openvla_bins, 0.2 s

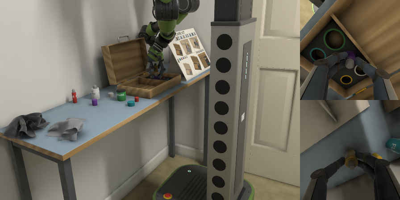R 40 -220 1828, 4 94 33, -85 20 -49, 21, tips 0 -18 145, 12 20 147, -12 20 147. L 34 -134 1559, 4 94 33, -98 11 -17, 15, tips 0 18 145, 12 -14 147, -12 -14 147. Base. Camera 443, -4 -94 -33

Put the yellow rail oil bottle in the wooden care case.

128 128 128 128 128 128 13 128 128 128 128 128 128 128 128 128 128 128 128 128 128 128 28 128 135 131 128 121 130 128 121 131 128 128 128
